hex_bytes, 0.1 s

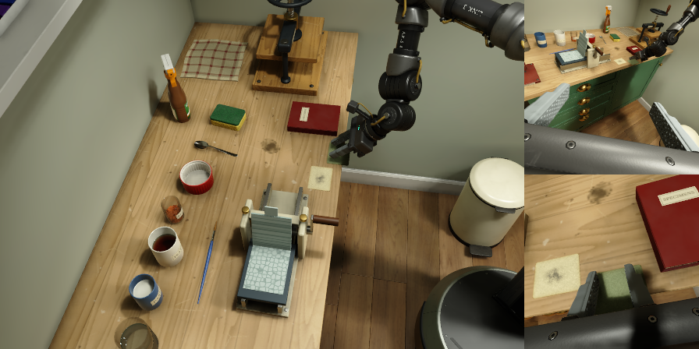R 139 1041 845, -68 72 14, 19 0 98, 36. L 425 737 225, -58 39 72, 79 4 61, 110. Camera 1068, -5 81 59, 100 7 0

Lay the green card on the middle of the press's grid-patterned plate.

7A28077A78008008004F4800800800800800800000
